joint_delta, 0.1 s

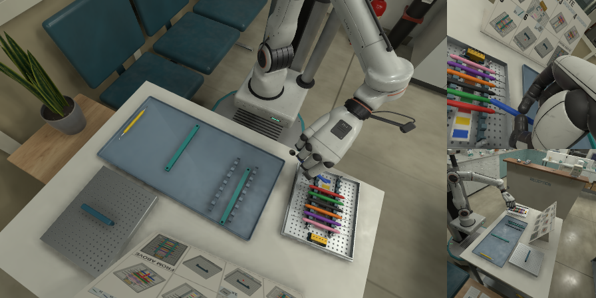R joints -50 -5 114 -71 74 65, 495 267 68, 14 -12 -98, 95 -28 17, 0, tips 25 55 154, 26 79 157, 9 64 89, -15 61 80, -31 59 72. Torso joints 256. Base. Camera 853 142 682, -43 -18 -88, -45 89 4

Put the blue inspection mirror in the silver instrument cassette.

R520494491648391386501t501506497i501493497m500499501r500500500l501500500 B500500500
